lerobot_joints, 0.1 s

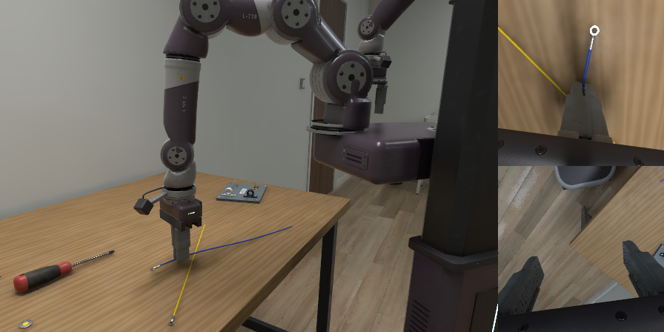R joints -31 -5 14 127 0 44 31, 281 -55 318, 0 0 -100, 0 100 0, 94. L joints 78 45 31 99 0 5 -149, 131 515 27, 0 0 -100, 95 33 0, 1. Torso joints 779. Base. Camera -565 626 388, 91 -35 -23, -35 -94 1
{"right_j1.pos": -30.9, "right_j2.pos": -5.3, "right_j3.pos": 14.1, "right_j4.pos": 127.2, "right_j5.pos": -0.1, "right_j6.pos": 44.0, "right_j7.pos": 30.9, "right_grip.pos": 100, "left_j1.pos": 77.7, "left_j2.pos": 45.0, "left_j3.pos": 31.5, "left_j4.pos": 98.5, "left_j5.pos": 0.4, "left_j6.pos": 5.0, "left_j7.pos": -149.0, "left_grip.pos": 1, "t1.pos": 779.4, "forward.pos": 0.0, "left.pos": 0.0, "turn_left.pos": 0.0}

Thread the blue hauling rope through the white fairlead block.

{"right_j1.pos": -30.9, "right_j2.pos": -5.3, "right_j3.pos": 14.1, "right_j4.pos": 127.2, "right_j5.pos": 0.0, "right_j6.pos": 44.0, "right_j7.pos": 30.9, "right_grip.pos": 100, "left_j1.pos": 77.7, "left_j2.pos": 41.1, "left_j3.pos": 30.8, "left_j4.pos": 101.1, "left_j5.pos": 0.3, "left_j6.pos": 7.1, "left_j7.pos": -148.9, "left_grip.pos": 0, "t1.pos": 779.5, "forward.pos": 0.1, "left.pos": 0.1, "turn_left.pos": 0.0}
